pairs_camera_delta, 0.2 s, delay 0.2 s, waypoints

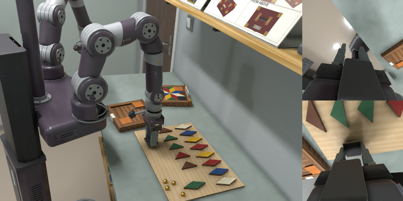R 1 168 1197, -6 87 49, 34 48 -81, 49. L -355 -192 1550, -5 87 49, 82 32 -48, 42. Base. Camera 756, 6 -88 -48

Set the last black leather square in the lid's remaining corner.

R: position x=-12 y=-60 z=+34 rotation rx=-0.4 ry=-0.1 rz=+0.1 grip=-6 | L: position x=+0 y=+0 z=+0 rotation rx=+0.3 ry=+0.1 rz=+0.4 | base forward=+0 left=+0 turn_left=+0.0
